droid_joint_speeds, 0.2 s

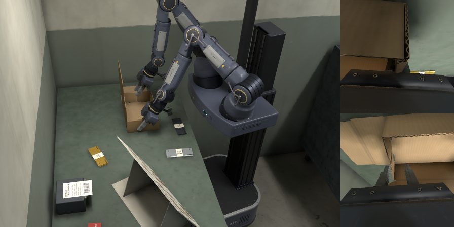R joints -14 39 -31 134 11 -21 -10, 409 -273 87, 46 -13 -88, 20 98 -4, 36. L joints -66 81 -40 106 -23 -14 66, 475 -60 27, 55 -12 -83, 22 98 0, 9. Torso joints 578. Base. Camera 977 1318 1307, -34 -70 -63, -91 41 4

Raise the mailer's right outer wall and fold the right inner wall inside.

[-1.07, -0.13, -1.30, -0.37, 0.48, 1.56, -0.46, 1.00, 0.00, 0.00, 0.00, -0.01, 0.00, 0.01, 0.00, 1.00, 0.000, 0.000, 0.000, 0.00]
